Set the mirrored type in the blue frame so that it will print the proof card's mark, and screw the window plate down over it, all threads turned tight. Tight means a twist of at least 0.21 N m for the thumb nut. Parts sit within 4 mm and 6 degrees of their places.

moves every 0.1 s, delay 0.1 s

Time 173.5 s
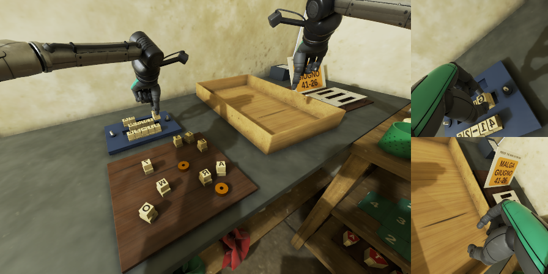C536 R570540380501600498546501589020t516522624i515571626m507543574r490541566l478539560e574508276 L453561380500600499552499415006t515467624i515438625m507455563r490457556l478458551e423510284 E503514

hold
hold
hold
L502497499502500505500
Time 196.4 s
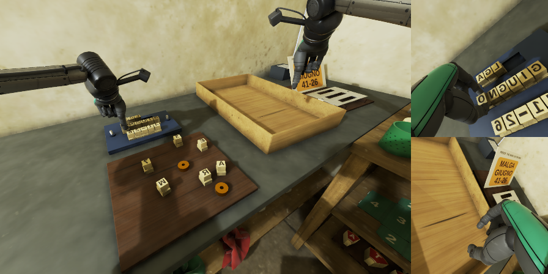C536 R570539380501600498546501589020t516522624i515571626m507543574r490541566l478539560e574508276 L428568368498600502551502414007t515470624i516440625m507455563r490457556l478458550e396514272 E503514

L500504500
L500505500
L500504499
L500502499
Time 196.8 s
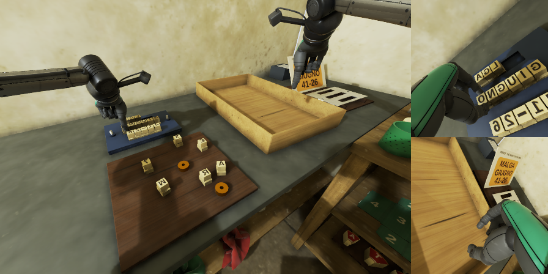C536 R570540380501600498546501589020t516522624i515571626m507543574r490541566l478539560e574508276 L428570368498600502551502414007t515470624i516440625m507455563r490457556l478458550e396514272 E503514

hold
hold
Lt502489497i502510497
Lt500501500i500501500
Li500499500
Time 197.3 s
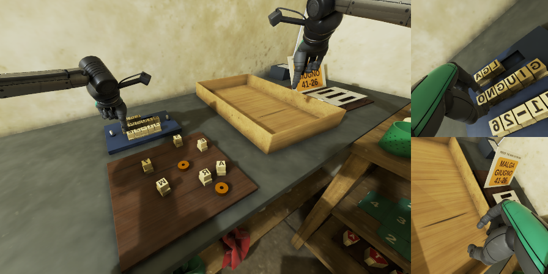C536 R570540380501600498546501589020t516522624i515571626m507543574r490541566l478539560e574508276 L428570368498600502551502414007t515470624i516440625m507455563r490457556l478458550e396515272 E503514

Lt500502500i500499500
Lt500501500i500498500
Lt500502500i499498500
Lt500508500i499490500m500502503r500501504l500502503
Lt500506500i500492500m500501504l500501503
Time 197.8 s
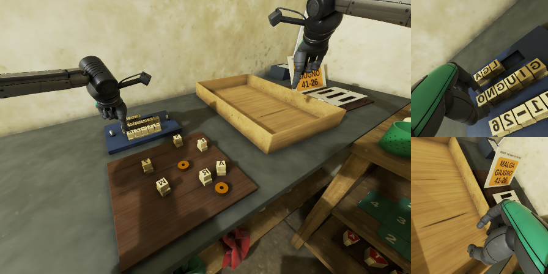C536 R570540380501600498546501589020t516522624i515571626m507543574r490541566l478539560e574508276 L428570368498600502551502414012t515473624i515437626m507455563r490457556l478458550e396515272 E503514

Lt500503500m499501508r500502507l501502506
Lm499501507r500500504l500501503
Lm499500506r500499503l501502503
Lm500500502r500500502l501501503
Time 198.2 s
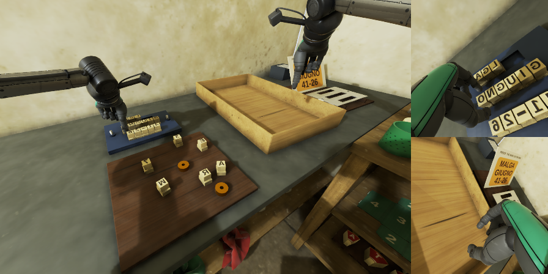C536 R570539380501600498546501589020t516522624i515571626m507543574r490541566l478539560e574508276 L428570368498600502551502414019t515477624i515429626m506457571r490459562l478460556e396515272 E503514

Lm500500502
Lm500500502
L500498500r500501501l500500501
L500495500r500501501l500500501
L500490500r500501501e501494499
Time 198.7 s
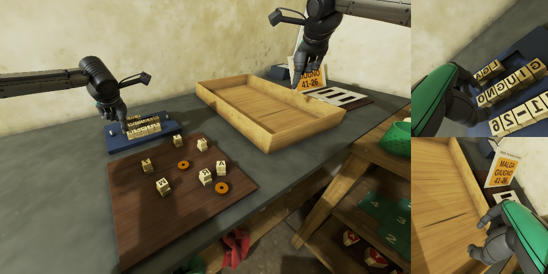C536 R570539380501600498546501589020t516522624i515571626m507543574r490541566l478539560e574508276 L428570368498600502551502414019t515477624i515429626m506457574r490459564l479461559e396515272 E503514

L500485499r500500501e502492498
L502482498
L506485496500501501500
L514487493500502500500
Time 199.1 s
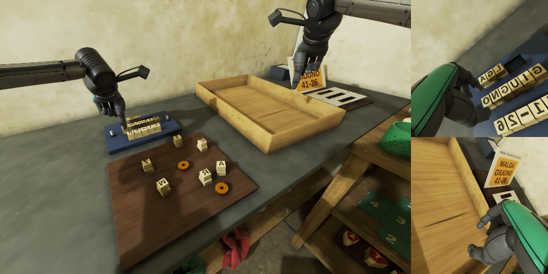C536 R570540380501600498546501589020t516522624i515571626m507543574r490541566l478539560e574508277 L428565368498600502551502414019t515477624i515429626m506457574r490460566l479461559e397512272 E503514

L521490487500504500500
L530493482500505500500
L537494478500507500500e501492497
L545496475499508499500e505491500
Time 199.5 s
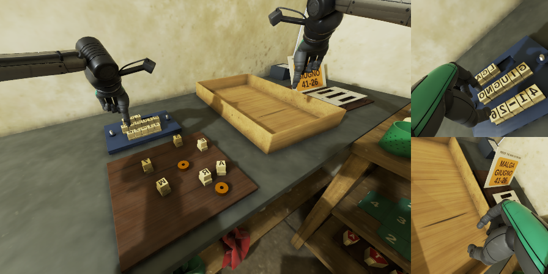C536 R570539380501600498546501589020t516522624i515571626m507543574r490541566l478539560e574508276 L436561363498600502547503412019t515477624i515429626m506457574r490459566l479461559e397510271 E503514

L550496471499509499500e507490501
L553498469499509499500
L554498468499510500500
L555500468499510500500
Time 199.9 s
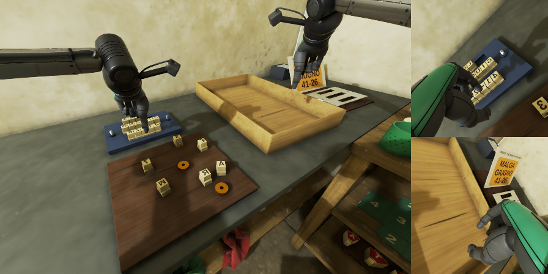C536 R570540380501600498546501589020t516522624i515571626m507543574r490541566l478539560e574508276 L455560352499600502536502407019t515477624i515429626m506457574r490459566l479461559e399507271 E503514

L555499468499510499500e519490508
L555499468499510499500e521489508
L555498468500510499500e524490509
L553501469499509499500e525493510
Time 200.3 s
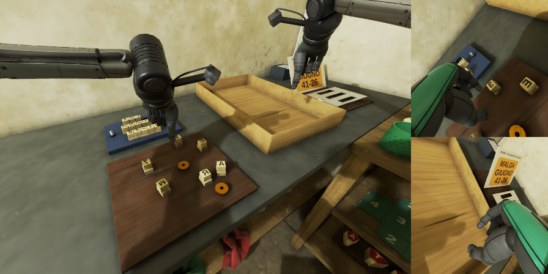C536 R570540380501600498546501589020t516522624i515571626m507543574r490541566l478539560e574508276 L477560338499600501523501403019t515477624i515429626m506457574r490459566l479461559e406503274 E503514

L549502471499509499500e528494510
L544502475499508499500e526496509
L537504478500507500500e524496507
L528505483500505500500
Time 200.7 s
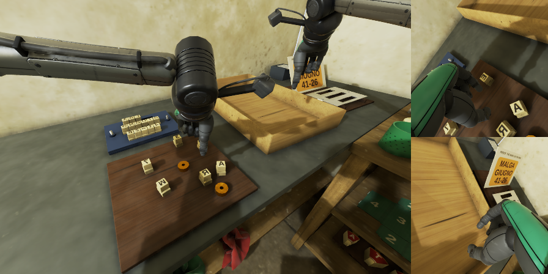C536 R570540380501600498546501589020t516522624i515571626m507543574r490541566l478539560e574508276 L497561326500600500511500401019t515477624i515429626m506457574r490459566l479461559e417501278 E503514

L520506488500504499500
L512505493
L506503497
hold
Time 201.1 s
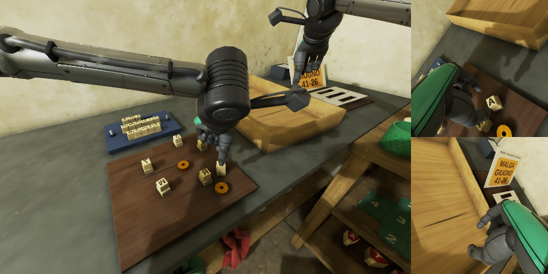C536 R570539380501600498546501589020t516522624i515571626m507543574r490541566l478539560e574508276 L506563321500600500505500400019t515477624i515429626m506457574r490459566l479461559e423500280 E503514

hold
hold
L500504498499501501500
L501510497499502501500
L501514498
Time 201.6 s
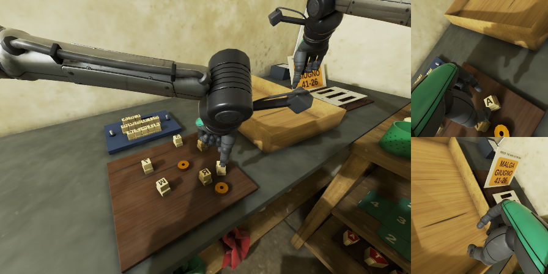C536 R570539380501600498546501589020t516522624i515571626m507543574r490541566l478539560e574508276 L507564321500600500505500400019t515477624i515429626m506457574r490459566l479461559e424501280 E503514

L500514499
L500511499
L500507499
L500503500
